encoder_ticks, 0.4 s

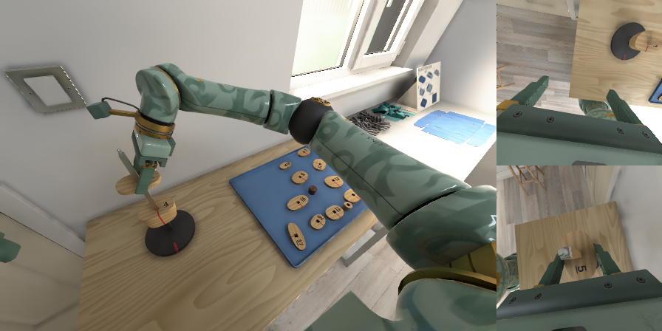R joints 102 16 -77 84 -103 88 -54, 538 57 246, -4 54 -84, 100 9 1, 58. L joints 138 59 -101 122 156 -120 103, 414 256 298, 0 0 -100, 0 -100 0, 110. Torso joints 221. Base. Head -28 42. Camera 192 -39 521, 66 -35 -67, -47 -88 0
3211,2235,1177,3005,874,3045,1429,58,3624,2722,896,3433,3820,687,3219,110,221,0,0,2048,1729,2525

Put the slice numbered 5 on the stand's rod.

3071,2279,1202,3039,879,2917,1412,55,3623,2722,896,3432,3820,687,3219,110,221,0,0,2048,1729,2525
